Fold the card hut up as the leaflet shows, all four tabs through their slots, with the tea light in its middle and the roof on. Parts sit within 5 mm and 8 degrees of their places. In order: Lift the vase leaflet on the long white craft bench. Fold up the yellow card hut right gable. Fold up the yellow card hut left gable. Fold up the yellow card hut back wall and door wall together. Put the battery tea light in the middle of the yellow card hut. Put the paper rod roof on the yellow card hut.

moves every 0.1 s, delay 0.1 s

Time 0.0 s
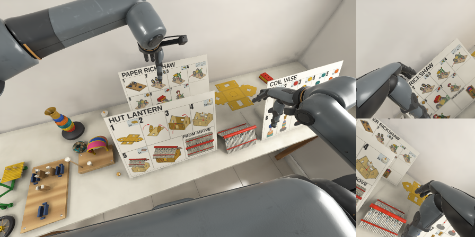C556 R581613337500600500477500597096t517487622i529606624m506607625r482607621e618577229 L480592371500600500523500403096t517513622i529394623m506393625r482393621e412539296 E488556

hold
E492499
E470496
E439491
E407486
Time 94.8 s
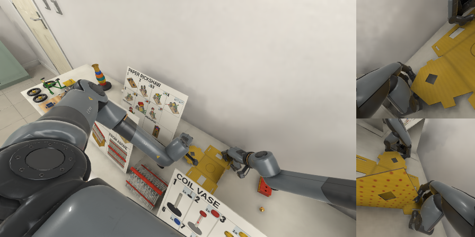C548 R562676335496600499462500592009t517528607i526564609m506544575r487540567e609568258 L509673354484598514455505411009t517471607i526436609m506456575r487460566e434571332 E529549

L508478494497500497500e496485503
Rt500498501 L510481493494500493500e491488500
L510483493493500492500e490489499
L511484492492500492500m500500502e491489499
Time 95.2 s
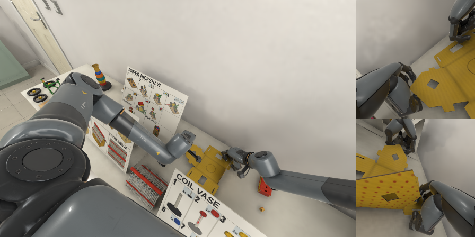C548 R563676335496600499462500592010t517528607i526564609m506544575r487540567e609568258 L512664351492599507456503410010t517472608i526435609m506456574r487460566e431565333 E529549

L513487491492500492500m500500502
L514489490493500492500
Rt501499500 L514490489493500492500
Ri500504503 L515491489493500492500
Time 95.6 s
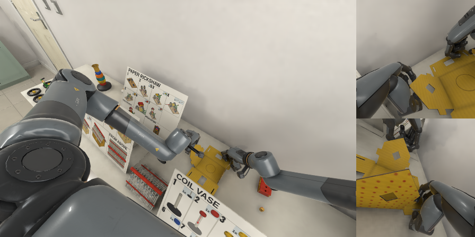C548 R562676335496600499462500592010t517528607i526564608m506544575r487540567e609568258 L519658345506600495455498410009t517471607i526435609m506456575r487460566e428563332 E529549

Rt501500500 L515494489493500492500m500500499
L515497488493500492500
L516499487493500492500e501504500
L517500487493500491500e502505500
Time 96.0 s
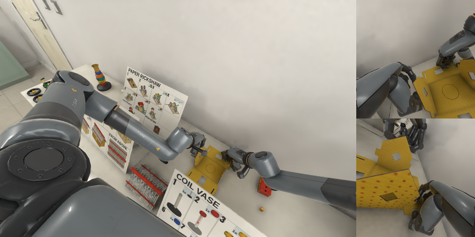C548 R562676335496600499462499592010t518528607i526564608m506544575r487540567e609568258 L526656339517598486455495411009t517471607i526435609m506456575r487460566e428564332 E529549

Ri500504504 L522504483491500489500
Rt500501500 L526509479489501489500
L527516478489504495500
L526521480491508502500
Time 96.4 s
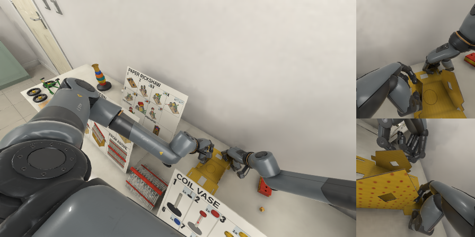C548 R563676335496600499462499593009t518528607i525564609m506544575r487540567e610568258 L538661329527591469450486414009t518471607i526436609m506456575r487460566e432571332 E529549

L521525485491511506500e536501510
R501506498t499500501 L516526489491511507500e538495510
L511523494492510506500e533496507
Rt500500501 L506519496494508504500i500501501e526496505
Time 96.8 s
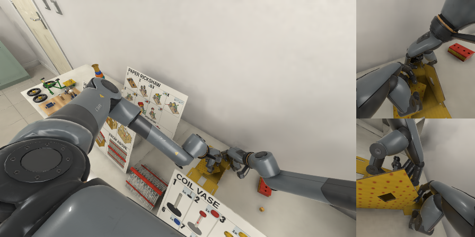C548 R562676335496600499462499592009t517529607i526564609m506544575r487540567e609569258 L544671324515589456440472425009t518471607i526436609m506456575r487460566e447571335 E529549

L502511499497504502500e515496503
Le505501500
Li500497503
Li501496504
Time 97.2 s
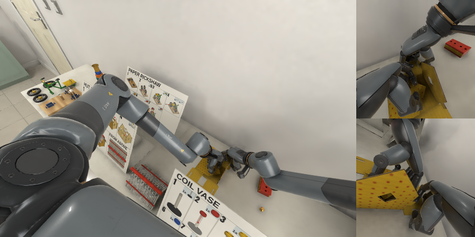C548 R562676335496600499462499593009t517529607i526564609m506544575r487540567e610568258 L545672324512588454438470428007t518471607i525439606m506456575r487460566e451570336 E529549

Li501495504
Li501494505
hold
Rt499499500i500505503 L499506497i501493505
Rt499499501 Li501492505
L498504498i501492506
L495494500503495498500i501491506
Rt500498501 L491483504508489495500
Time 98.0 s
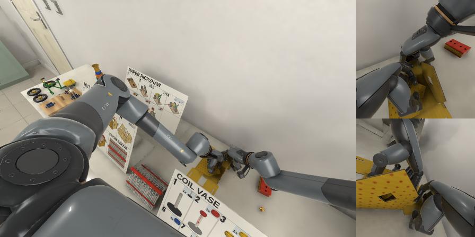C548 R562676335496600499462499593009t517529607i526564609m506544575r487540567e610568258 L544671324513588454438471427008t518471607i525437609m506456575r487460566e448571336 E529549

L485473512510487493500i500497501
L480470517509488493500i500504497
L477476520507491495500e466490492
L476483521505493497500i500504497e472486494
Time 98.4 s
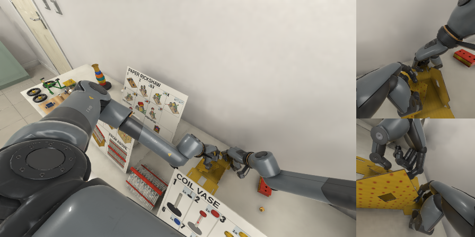C548 R563676335496600499462499593009t517529607i526564609m506544575r487540567e610568258 L538660330528591470450487414010t518471607i526433611m506456575r487460566e431570331 E529549

L479489519506496502500
Ri500504503 L483494515507499507500i500501499
L488498512508500509500
L490500511508500509500
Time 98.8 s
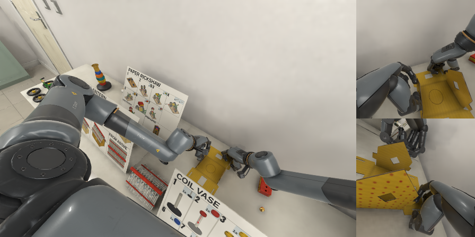C548 R562675335496600499462499592009t517529607i526564609m506544575r487540567e610568258 L529656337524595480455493411009t518471607i526435609m506456575r487460566e427565331 E529549

L489501510507500509500
L489502510506500508500
L493502508504500505500
Rt499497501 L497502504502500503500
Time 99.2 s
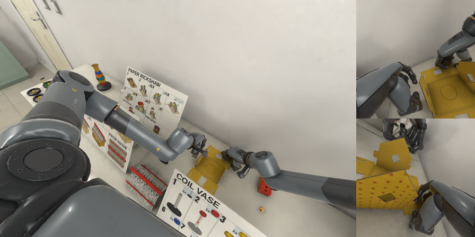C548 R562675335496600499462499592009t517529607i526564609m506544575r487540567e609568258 L524656341513599490455497411009t518471607i526436609m506456575r487460566e428563332 E529549

hold
hold
Rt500498501
hold
L499500500500501500500
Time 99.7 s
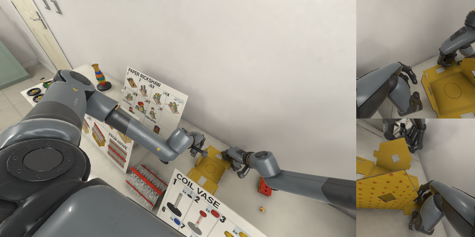C548 R562675335496600499462499593010t517528607i526564609m506544575r487540567e609568258 L523657342511599491455497411009t518471607i526436609m506456575r487460566e428563332 E529549

R501502498t500499502 L495499497500508500500
R501497499 L490498493501515500500e488487497
R500494501499501499500t500500501 L488497491502518500500
R499493503t500502499 L487496490502519500500
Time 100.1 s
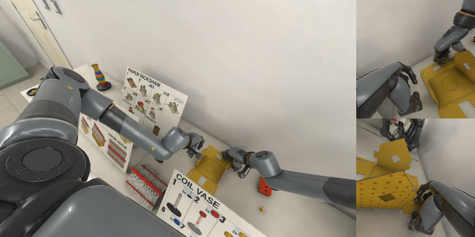C548 R562674334497600498462500593013t517527609i526568612m506544575r487540567e609566258 L519656339509599491440498420009t518471607i526436609m506456575r487460566e424559330 E529549

R498494505500501499500i500497498 L486496490501518500500
R498496506500502498500i500496497 L487496490501518500500
R498498508500503497500 L488497490501519500500
R498500508499503497500 L487498491501519500500
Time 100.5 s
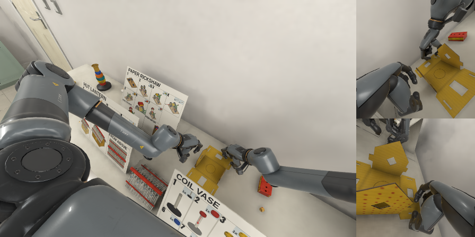C548 R561672337499600498465502594010t517528608i526565609m506544575r487540567e607563262 L514654334506599492420500441009t518471607i526436609m506456575r487460566e418555327 E529549

R498500508500503498500 L487497490502518500500
R498499508500503498500 L488498489502518500500
R498499508500503497500 L490499487501518500500
R498500508500503497500 L492500486501518500500
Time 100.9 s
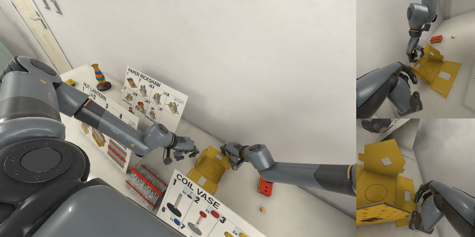C548 R561672341503600498470503595009t517529608i526564609m506544575r487540567e603561267 L508653329504600494406502465009t518471607i526436609m506456575r487460566e414551325 E529549

R498500508500503498500 L494502483501518501500
R498500508500503498500 L498505481501518501500
R498500507500503497500 L504509478502519500500
R498500508500503497500 L509513477502519500500
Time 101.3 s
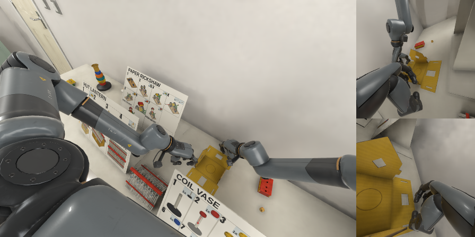C548 R560672344506600497474504596009t517529608i526564609m506544575r487540567e599559271 L508656321502600496400502493009t518471607i526436609m506456575r487460566e416550326 E529549

R497500508500503498500 L513514479501518500500
R498500508500503498500 L516514481501518500500
R499499508500503497500 L516515480502518501500
R498500507500503497500 L516515481502518501500
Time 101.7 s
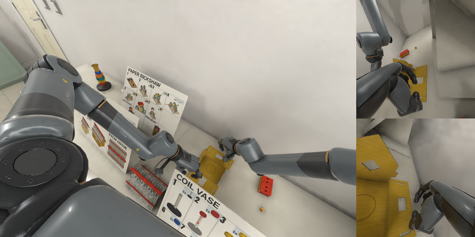C548 R559672347510599497479505598009t517529608i526564609m506544575r487540567e595558274 L514662312501600498402501521009t518471607i526436609m506456575r487460566e427554332 E529549

R497500508500503498500 L516517480501517500500
R497501508500502498500e493504504 L515519481501515500500
R499502505 L511522486501509500500
R499505501 L506523493
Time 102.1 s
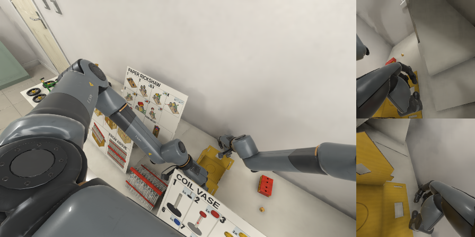C548 R558673350512599496482506598009t517529608i526564609m506544575r487540567e592559276 L520671304500600500409500541009t518471607i526436609m506456575r487460566e439561336 E529549

R500507501e501511497 L502518497
R499509500 L500512499
R500506500 L500506500
R500502500 L499504500
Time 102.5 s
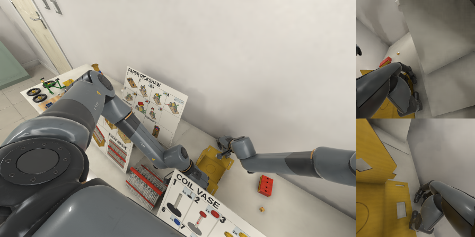C548 R558676351512599496482506598009t517529608i525564609m506544575r487540567e592562276 L521676304500600500409500541008t518471607i526436608m506456575r487460566e440566335 E529549

Lt500499500i500501500
Lt500496499i500503499m500500498r500500498
R500502499 L499503501t501493498i500506498m500500497r500500497
R498502495500501500500t501500500 L502502505
R496502491 L505501509500501500500t500497500i500503500m500500497r500500497
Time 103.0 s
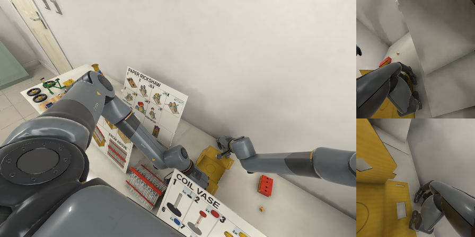C548 R558675351512599497482506598009t517529608i526564609m506544575r487540567e592563275 L521676304500600500409500541002t518467605i525440606m506456572r487460564e441566335 E529549

R497502493i500501501 L504498507t499501501i500499501m500500497r500500497
Rt500499500 L502495503t499504502i500496502m500500497
Ri500500501 L501491503t498506502i500494502m500500497r500499498
R498502498 L501487503t498506502i500495502m500500505r500500505
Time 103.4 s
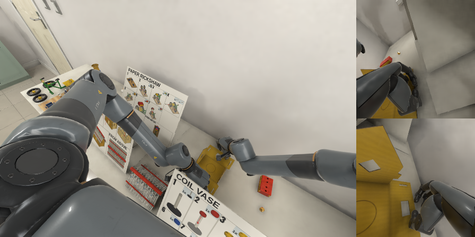C548 R557675349512599497483505598009t518529607i526565609m506544575r487540567e593563275 L522675306500600500409500542003t519468606i525440607m506456569r487459561e441564336 E529549

L502483504t498505502
L503482505m500500506
R497500497501500501500i500499500 L505486506t498502501i500498501r500500502
R496497495503499502500 L506492507
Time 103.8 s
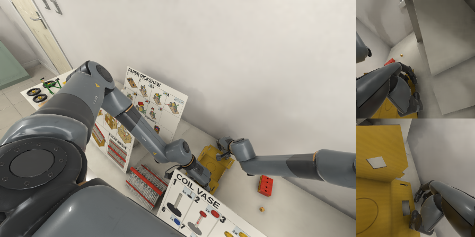C548 R557675349512599497483505598010t518529607i526566610m506544575r487540567e594563274 L523668307500600500409500542009t518472608i525437608m506456574r487460566e442558337 E529549

R496494495507498504500i500497499 L504496507i500498501
R496491494509498505500i500493497
R495488493507498504500i499492496 Lt497501500
R494487493504499502500i499492496 Li500498501
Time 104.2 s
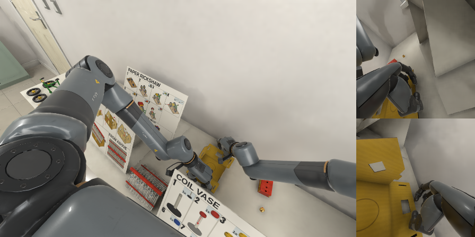C548 R556672347507599507482494598010t517528607i526566610m506544575r487540567e601567267 L524667308500600500409500542010t517473608i526436609m506456575r487460567e442557337 E529549

R496485495502500501500i500499499 Lt500499499i500501500
R495487494i500502501
R497491496 L501498501t501498500
R499497499500499500500 L502497502t501499500
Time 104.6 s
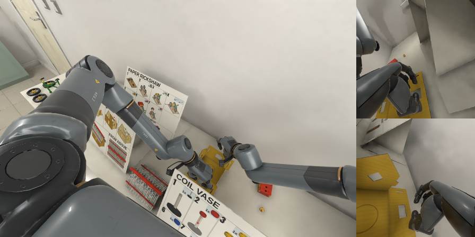C548 R555666345506599510482491598009t517528608i525563608m506544575r487540567e604564265 L524667308500600500409500542010t516472607i526436609m506456575r487460567e443557337 E529549

R502501502499496499500 L500500499
R504504505497493498500 L497503496
R505504507496492497500 L496504495
R504505507497491497500 L495506495
